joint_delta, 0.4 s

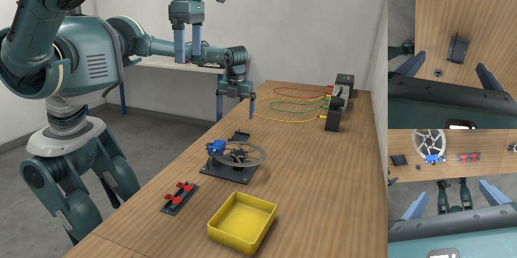R joints 127 25 -96 92 -56 98 -112, 410 -74 359, 0 0 -100, 0 -100 0, 110. L joints 73 44 -72 99 -107 103 -47, 478 234 107, 1 13 -99, 99 -14 -1, 110. Torso joints 387. Base. Camera 658 -777 476, -29 87 -39, 95 32 0

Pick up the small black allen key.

R501499501499501501499500 L498496502498476511495500 B500500500
